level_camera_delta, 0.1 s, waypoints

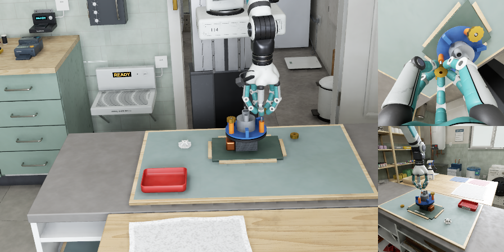R 186 681 1464, 0 100 0, 20 0 98, 22, tips 0 -19 147, 19 -6 147, 11 15 147, -11 16 146, -18 -6 147. Base. Camera 849, -2 44 90, 100 6 0

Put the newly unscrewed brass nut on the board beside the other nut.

R517485505500539500486t500509496i487504494m492489493r506491494l513505493 B500500500
